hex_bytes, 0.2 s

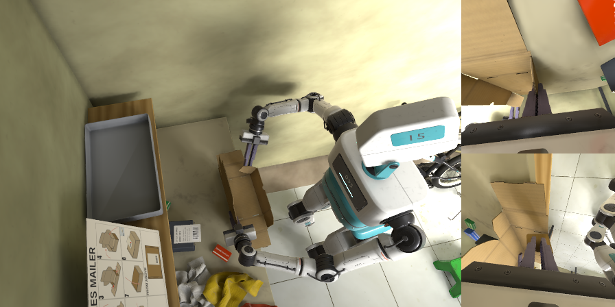R 111 1394 685, -18 74 -64, 96 27 4, 12. L 35 1410 443, -21 55 81, -97 0 -25, 2. Base. Camera 2235, 2 88 47, 100 -2 0

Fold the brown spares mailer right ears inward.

6E58448C88048507E0E71800800800800800800FFF800800800
